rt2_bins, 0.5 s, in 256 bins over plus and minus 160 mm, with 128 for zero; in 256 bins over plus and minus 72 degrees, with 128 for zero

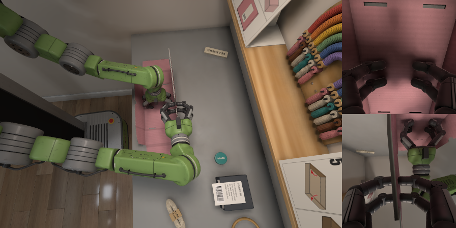R 633 -111 197, 4 94 -33, -100 4 0, 0, tips 18 -10 128, 18 5 125, -18 7 127, -18 -9 126. L 559 -10 1, 0 0 -100, 100 -4 1, 46, tips 18 31 131, 18 -31 131, -18 -31 131, -18 31 131. Base. Camera 595 -368 799, 3 35 -94, 99 -14 -2

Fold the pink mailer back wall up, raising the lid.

0 120 129 124 128 123 128 255 128 128 128 128 128 128 128 128 128 128 128 128 128 128 128 128 128 128 159 128 128 128 128 128 128 128 127 127 128 127 127 128 128 128
